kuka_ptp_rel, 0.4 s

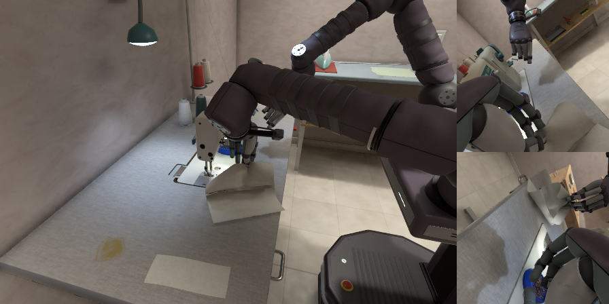R joints 0 24 9 108 32 24 -125, 607 -106 842, 50 0 -86, 0 100 0, 0, tips 17 31 121, 17 55 123, 7 35 79, -9 32 70, -22 32 62. L joints 51 54 79 84 -29 72 -66, 618 224 884, 1 -16 -99, -4 99 -16, 0, tips 17 -40 138, 23 -52 142, 5 -46 139, -12 -43 136, -28 -45 121. Torso joints 404. Camera 510 798 1261, 23 -83 -51, -96 -27 0

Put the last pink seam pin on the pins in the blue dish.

L: PTP_REL {A1 -2.06, A2 0.46, A3 -3.98, A4 5.68, A5 -2.49, A6 -7.07, A7 2.24}
